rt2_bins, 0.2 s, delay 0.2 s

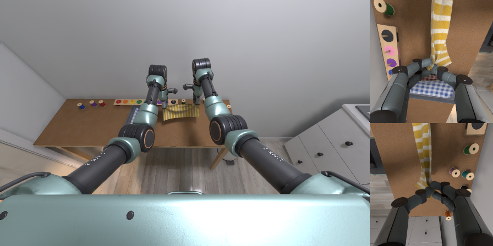R 646 -72 176, 0 1 -100, 100 2 0, 0, tips 0 -5 142, 12 7 145, -12 8 145. L 638 122 153, 1 0 -100, -100 -7 -1, 0, tips 0 6 142, 12 -7 145, -12 -7 144. Base. Head 0 56. Camera 127 0 732, 55 0 -83, 0 -100 0

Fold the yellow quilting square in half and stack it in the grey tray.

0 128 128 128 128 128 128 255 128 128 128 128 128 128 128 128 128 128 128 128 128 128 128 255 128 128 128 128 128 128 128 128 128 128 128 128 128 128
